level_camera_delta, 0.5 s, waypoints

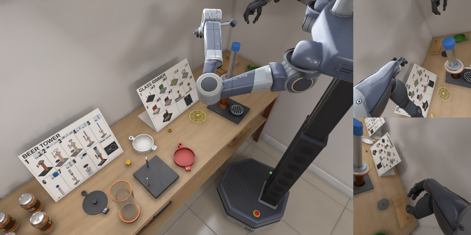R 454 729 1404, 0 100 0, -100 0 10, 20, tips 15 29 124, 24 65 125, 6 65 125, -10 40 66, -21 39 59. L 140 664 1018, -1 100 0, 8 0 -100, 96, tips 15 36 106, 21 -130 107, 4 -130 108, -13 -131 104, -31 -125 83. Base. Camera 1196, 0 76 65, 100 0 0

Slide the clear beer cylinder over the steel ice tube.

R513506525500509500499t500500500i500500500m500500500r500500501l500500500 L500500500500501499500t499500500i500501500m500501500r500500500l500500500 B500500500
